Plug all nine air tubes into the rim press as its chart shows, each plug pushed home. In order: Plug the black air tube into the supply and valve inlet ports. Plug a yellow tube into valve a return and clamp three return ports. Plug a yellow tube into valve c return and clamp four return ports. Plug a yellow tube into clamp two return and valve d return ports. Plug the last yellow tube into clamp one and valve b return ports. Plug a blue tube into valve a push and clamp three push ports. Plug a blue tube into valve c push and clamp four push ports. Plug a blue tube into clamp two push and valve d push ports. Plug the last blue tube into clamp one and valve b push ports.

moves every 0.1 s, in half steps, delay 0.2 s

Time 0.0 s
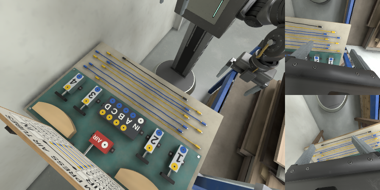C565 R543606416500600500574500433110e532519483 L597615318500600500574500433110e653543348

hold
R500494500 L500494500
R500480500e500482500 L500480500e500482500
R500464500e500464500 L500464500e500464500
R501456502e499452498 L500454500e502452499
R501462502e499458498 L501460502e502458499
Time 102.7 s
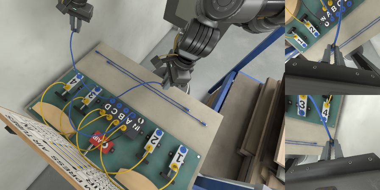C565 R435613378463593494408465516012e468539442 L527613314482598493493506600012e602542329

R489498457469528511500 L416498510491480527500
R487502458467526512500 L416502510492480529500
R485506459467526512500 L418506510491482530500
R488514463467526512500 L426512507491482530500
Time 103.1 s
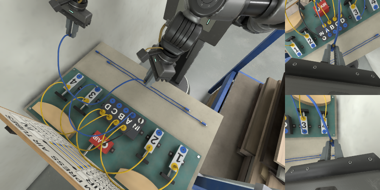C565 R433612369455588484416464540012e468541440 L511612315467593485478508597012e596545330

R493522467467526512500 L433520508490484528500
R496532472467524512500 L443532508490484528500
R497544481466524510500 L454544511490484528500
R498556489466524510500 L469558511491484530500
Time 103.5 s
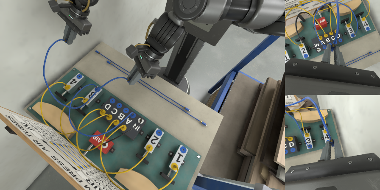C565 R430614362444579475428469562012e466544438 L496614317452584475465508593012e590550330

R501566497466524510500 L480566513489484531500
R505574504466524510500 L493574512489484531500
R509580506464524511500 L500580512489486531500
R509588511466522510500 L506586513491486530500
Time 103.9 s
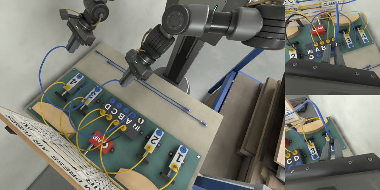C565 R430623359436570469439478576012e463551435 L489623319442574465455506589012e587559327

R511598514468520509500 L510596515491488527500
R511608517477516505500e500576445 L511606517493492519500
R512612518488510503500e502578448 L511612517495496510500
R511606517e503572457 L511606517
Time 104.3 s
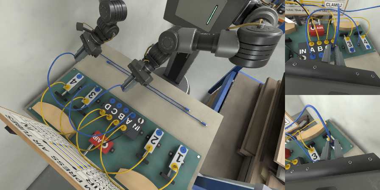C565 R431639361426557465453493588012e461563426 L489639322432558455446502584012e584572323

R511592514e503566467 L511592514
R508570512e500552481 L509570511
R507550510e500538488 L508550509
R504526507e500522493 L503526505
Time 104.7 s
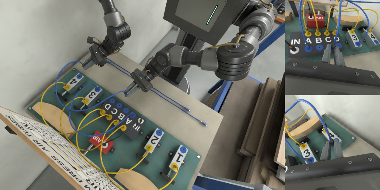C565 R433661364423553465458499591012e461577418 L491661325430553452443500582012e580587322

Re501508497 L502510503
hold
hold
hold
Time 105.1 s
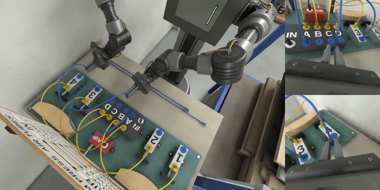C565 R434668365423553465458499591012e461582416 L492668326430553452443500582012e579591323

R500500500
R496502498498500501500 L496500498
R473506489e479518523 L478502481500498500500
R449508481497500499500e460532548 L457506463
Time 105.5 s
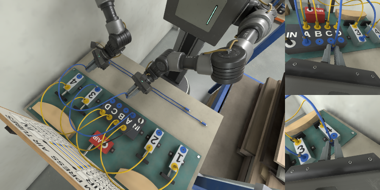C565 R434668365423553465458499591012e461582416 L492668326430553452443500582012e579591323

R436512479e454538558 L448510457
R443514482e464536547 L454514466
R461512487498498501500e474532534 L472512475
R480508491e486520523 L486510485
